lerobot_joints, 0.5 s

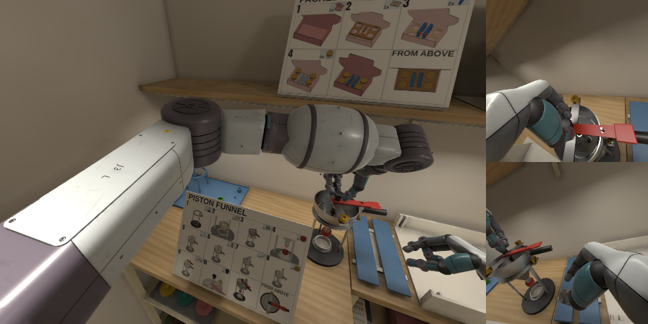R joints 58 100 -80 119 17 1 125, 517 -446 175, 27 71 -65, 93 -36 0, 10, tips 21 37 153, 23 80 154, 8 54 93. L joints 106 -4 -95 86 61 -101 114, 647 -259 286, 1 1 -100, -89 -45 -1, 18, tips 22 -39 153, 29 -77 154, 5 -78 154. Torso joints 553. Base. Camera 138 9 696, 85 9 -52, 10 -99 0
{"right_j1.pos": 57.5, "right_j2.pos": 99.7, "right_j3.pos": -80.2, "right_j4.pos": 119.2, "right_j5.pos": 16.8, "right_j6.pos": 0.9, "right_j7.pos": 124.8, "right_grip.pos": 8, "right_thumb_x.pos": 21.0, "right_thumb_y.pos": 36.7, "right_thumb_z.pos": 153.2, "right_index_x.pos": 23.2, "right_index_y.pos": 79.7, "right_index_z.pos": 154.5, "right_middle_x.pos": 8.1, "right_middle_y.pos": 54.4, "right_middle_z.pos": 92.8, "left_j1.pos": 105.5, "left_j2.pos": -3.5, "left_j3.pos": -95.3, "left_j4.pos": 86.2, "left_j5.pos": 61.4, "left_j6.pos": -101.2, "left_j7.pos": 113.9, "left_grip.pos": 15, "left_thumb_x.pos": 21.9, "left_thumb_y.pos": -39.2, "left_thumb_z.pos": 152.6, "left_index_x.pos": 29.5, "left_index_y.pos": -77.4, "left_index_z.pos": 154.1, "left_middle_x.pos": 5.4, "left_middle_y.pos": -77.7, "left_middle_z.pos": 154.1, "t1.pos": 552.8, "forward.pos": 0.0, "left.pos": 0.0, "turn_left.pos": 0.0}

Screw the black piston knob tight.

{"right_j1.pos": 57.1, "right_j2.pos": 99.6, "right_j3.pos": -79.6, "right_j4.pos": 119.1, "right_j5.pos": 16.8, "right_j6.pos": 1.0, "right_j7.pos": 124.9, "right_grip.pos": 8, "right_thumb_x.pos": 21.0, "right_thumb_y.pos": 36.4, "right_thumb_z.pos": 153.2, "right_index_x.pos": 23.0, "right_index_y.pos": 79.5, "right_index_z.pos": 154.4, "right_middle_x.pos": 8.0, "right_middle_y.pos": 54.5, "right_middle_z.pos": 93.0, "left_j1.pos": 106.2, "left_j2.pos": 4.5, "left_j3.pos": -96.2, "left_j4.pos": 94.9, "left_j5.pos": 57.4, "left_j6.pos": -81.2, "left_j7.pos": 89.2, "left_grip.pos": 2, "left_thumb_x.pos": 22.9, "left_thumb_y.pos": -57.2, "left_thumb_z.pos": 146.6, "left_index_x.pos": 29.5, "left_index_y.pos": -66.2, "left_index_z.pos": 150.0, "left_middle_x.pos": 6.5, "left_middle_y.pos": -71.6, "left_middle_z.pos": 151.0, "t1.pos": 552.0, "forward.pos": 0.0, "left.pos": -0.1, "turn_left.pos": 0.0}
